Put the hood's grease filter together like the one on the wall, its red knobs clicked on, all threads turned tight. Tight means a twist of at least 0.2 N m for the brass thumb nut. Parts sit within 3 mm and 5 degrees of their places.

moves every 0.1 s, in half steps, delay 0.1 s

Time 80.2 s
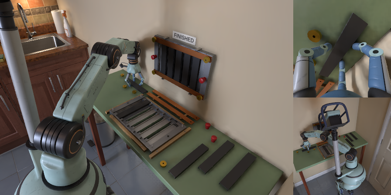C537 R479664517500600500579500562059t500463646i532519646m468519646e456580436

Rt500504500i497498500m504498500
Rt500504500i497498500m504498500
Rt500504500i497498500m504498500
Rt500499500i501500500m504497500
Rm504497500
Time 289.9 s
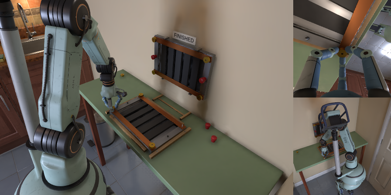C537 R453657443500600500409500459020t500482646i516508646m485510646e445528387

R500498500500618500500i483493491
R500498500500618500500
R499500502500618500500
R499500502500618500500
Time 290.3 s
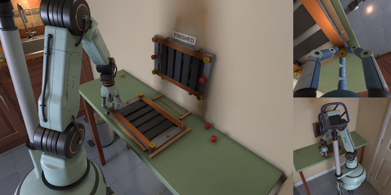C537 R453657443500600500417500555020t500482646i516508646m485510646e445528387

R499498502500618500500
R499498502500620500500
R500498500500618500500
R500498500500620500500i483494491m514488491
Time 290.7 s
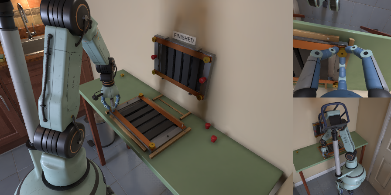C537 R452657443500600500480500598020t500482646i516508646m485510646e445528387

R500498500500618500500
R502498501500618500500
R502498501500616500500
R500498500501618498500
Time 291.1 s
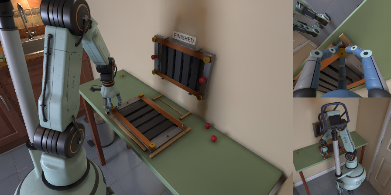C537 R452657443500600499572501569020t500482646i516509646m484509646e445528387

R500498500501620498500
R500498500500618500500
R500498500500620500500
R500498500500618500500
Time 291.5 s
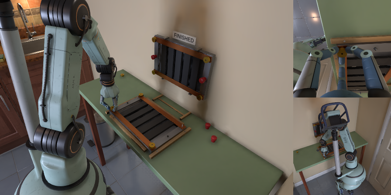C537 R452657443500600499599500487020t500482646i515509646m484509646e445528387

R500498500501618498500
R501498498501618498500
R501498498500620500500
R500498500500610500500
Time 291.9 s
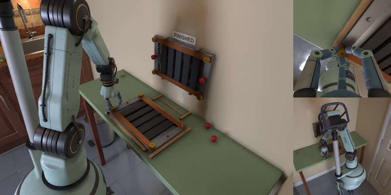C537 R452657443500600500561500421020t500482646i515509646m484509646e445528387

R500498500500568500500
R498498499500526500500
Rt500511495i487493493m514491493
Rt500509496i489495495m511493495
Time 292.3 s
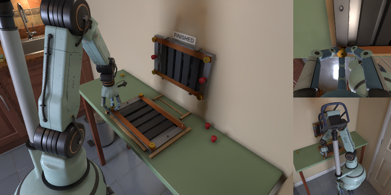C537 R452657443500600500512500401020t500482646i515509646m484508646e445528387

Rt500507497i491496496m509494496
R500500500500498500500t500503499i497498499m503498499
R500500500500488500500t500499500i501500500m499500500
R500500500500448500500t500497500i503502500m497501500
R500500500500404500500m498501499
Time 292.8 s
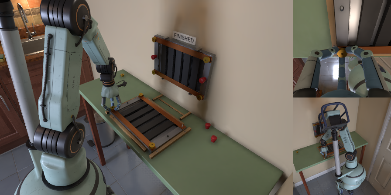C537 R452657443500600500522500402023t500480647i517510647m482509647e445528387

R500500500500386500500
R500500500500384500500t500499500
R500500500500380500500t500499500m499501500
R500500500500382500500t500499500i501500500
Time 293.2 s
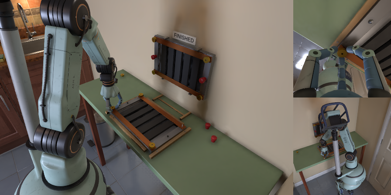C537 R452657443500600500587500452027t500478647i519511646m481510646e445528387

R500500500500382500500t500499500
R500500500500380500500m500501500
R500500500500380500500
R500500500500380500500
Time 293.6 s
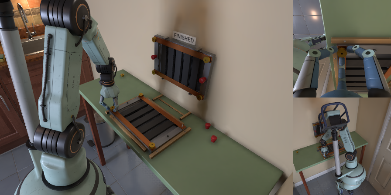C537 R452657443500600500596500527029t500477647i519511646m480511646e445528387

R500500500500384500500
R500500500500382500500
R500500500500382500500
R500500500500382500500
